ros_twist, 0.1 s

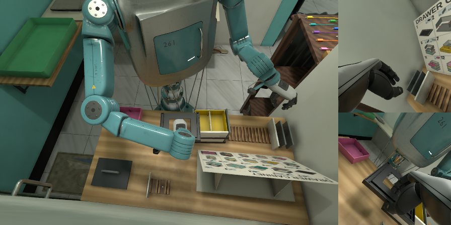R 390 -128 179, 2 3 -100, -90 43 0, 31, tips 15 22 124, 21 68 125, 4 68 125. L 458 309 214, 17 19 -97, -77 -58 -25, 16, tips 15 -31 124, 21 -62 125, 4 -62 125. Base. Camera 635 -239 878, -46 14 -88, 40 91 -6

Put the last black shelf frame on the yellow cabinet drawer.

right_twist: {linear: {x: 0.026, y: 0.219, z: 0.043}, angular: {x: -0.10, y: -0.01, z: -0.04}}
right_gripper: {position: 0.017}
right_thumb: {thumb_x: 0.000, thumb_y: 0.000, thumb_z: 0.000}
right_index: {index_x: 0.000, index_y: 0.000, index_z: 0.000}
right_middle: {middle_x: 0.000, middle_y: 0.000, middle_z: 0.000}
left_twist: {linear: {x: 0.000, y: 0.000, z: 0.000}, angular: {x: 0.00, y: 0.00, z: 0.00}}
left_gripper: {position: 0.016}
left_thumb: {thumb_x: 0.000, thumb_y: 0.000, thumb_z: 0.000}
left_index: {index_x: 0.000, index_y: 0.000, index_z: 0.000}
left_middle: {middle_x: 0.000, middle_y: 0.000, middle_z: 0.000}
cmd_vel: {linear: {x: 0.000, y: 0.000}, angular: {z: 0.00}}
